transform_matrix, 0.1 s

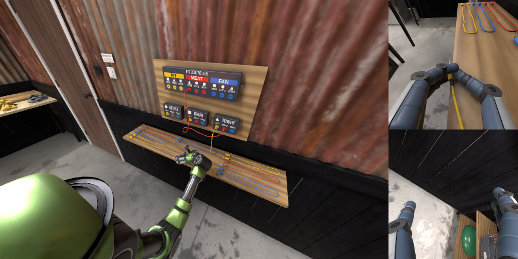R 383 -244 738, 85 -24 -47, 23 -63 74, 126, tips 0 -75 146, 12 74 147, -12 74 147. L 594 414 874, -8 89 -46, 99 2 -13, 0, tips 0 8 144, 12 0 143, -12 -12 148. Base. Head 27 34. Camera 110 41 1515, 73 38 -57, 46 -89 0
right matrix: 0.477 0.228 0.849 0.383 0.736 -0.631 -0.244 -0.244 0.480 0.741 -0.469 0.738; gripper: 0.126; thumb: 0.000 -0.075 0.146; index: 0.012 0.074 0.147; middle: -0.012 0.074 0.147
left matrix: 0.106 0.991 -0.077 0.594 0.461 0.020 0.887 0.414 0.881 -0.129 -0.455 0.874; gripper: 0.000; thumb: 0.000 0.008 0.144; index: 0.012 0.000 0.143; middle: -0.012 -0.012 0.148
base: 0.000 0.000 0.000
head: 0.478 0.600

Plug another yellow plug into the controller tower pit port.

right matrix: 0.477 0.228 0.849 0.383 0.736 -0.631 -0.244 -0.245 0.480 0.742 -0.469 0.738
left matrix: 0.105 0.992 -0.076 0.594 0.461 0.019 0.887 0.414 0.881 -0.128 -0.455 0.874; thumb: 0.000 0.000 0.140; index: 0.012 0.002 0.142; middle: -0.012 0.006 0.140
